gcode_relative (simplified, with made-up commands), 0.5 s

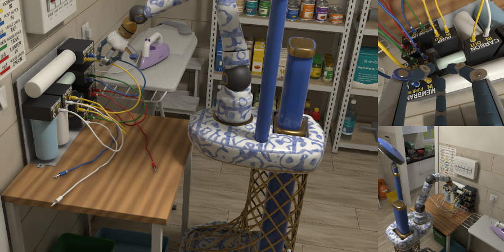R 600 -31 335, 59 1 -81, 62 63 46, 24, tips 0 -20 147, 17 10 146, -17 10 147. Base. Camera -39 1747 1075, 14 -87 -48, -98 -18 4

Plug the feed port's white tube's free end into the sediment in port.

G91 G1 X-14.9 Y102.7 Z-37.5 A-6.0 B3.7 C12.4 S24.0
